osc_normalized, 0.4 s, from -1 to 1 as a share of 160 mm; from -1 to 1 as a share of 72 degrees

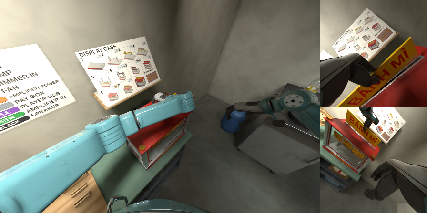R 439 -358 367, 0 0 -100, 77 64 0, 38, tips 15 20 124, 21 73 125, 4 74 125. L 539 8 361, 22 21 -95, -69 -66 -31, 1, tips 16 -39 124, 21 -54 126, 4 -54 125. Base. Head 0 45. Camera 97 0 804, 71 0 -70, 0 -100 0

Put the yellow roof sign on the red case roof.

[0.000, 0.000, 0.000, 0.000, 0.000, 0.000, 0.20, 0.000, 0.000, 0.000, 0.000, 0.000, 0.000, 0.000, 0.000, 0.000, 0.001, 0.010, -0.025, 0.017, -0.009, 0.014, 1.00, 0.000, 0.000, 0.000, 0.000, 0.000, 0.000, 0.000, 0.000, 0.000, 0.000, 0.000, 0.000, 0.000, 0.000]
